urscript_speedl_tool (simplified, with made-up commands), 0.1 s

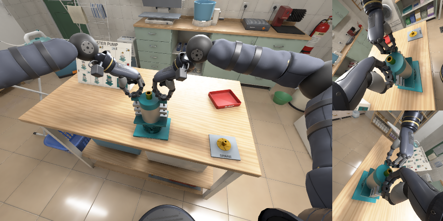R -10 349 398, 0 100 1, -93 0 37, 17, tips 17 29 124, 24 61 125, 7 62 125, -9 40 60, -21 39 54. L -134 349 413, 0 100 -1, -92 0 -40, 18, tips 16 -32 124, 25 -63 125, 6 -65 125, -10 -40 61, -21 -40 55. Base. Head -6 48. Camera 586, 0 74 67, 100 0 0

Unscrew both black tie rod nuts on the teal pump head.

right: speedl(in_tool([0.002, -0.004, 0.008, 0.08, 0.04, -1.44]), a=5)
right: rq_move(248)
right: set_thumb([0.000, 0.000, 0.000])
right: set_index([0.000, 0.000, 0.000])
right: set_middle([0.000, 0.000, 0.000])
right: set_ring([0.001, 0.009, -0.015])
right: set_little([-0.003, 0.011, -0.014])
left: speedl(in_tool([0.002, 0.004, -0.003, -0.04, 0.00, -1.41]), a=5)
left: rq_move(248)
left: set_thumb([0.000, 0.000, 0.000])
left: set_index([0.000, 0.000, 0.000])
left: set_middle([0.000, 0.000, 0.000])
left: set_ring([0.000, 0.000, 0.000])
left: set_little([0.000, 0.000, 0.000])
set_base([0.000, 0.000, 0.00])
set_head([0.00, 0.00])
